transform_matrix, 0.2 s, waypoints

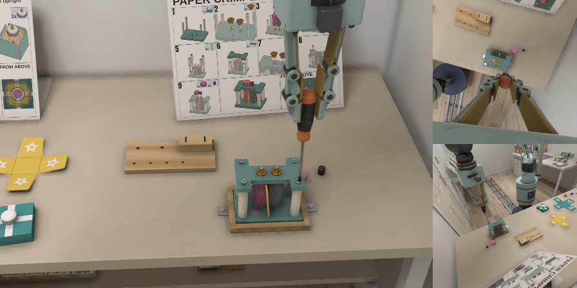R 489 -700 287, 0 -1 -100, 16 -99 1, 28. Base. Camera -322 -510 869, 77 -3 -63, -5 -100 0
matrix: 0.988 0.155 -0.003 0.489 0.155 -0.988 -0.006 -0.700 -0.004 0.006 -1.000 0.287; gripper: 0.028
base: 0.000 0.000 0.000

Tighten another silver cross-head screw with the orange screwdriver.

matrix: 0.868 -0.497 -0.002 0.491 -0.497 -0.868 -0.003 -0.698 0.000 0.003 -1.000 0.281; gripper: 0.020
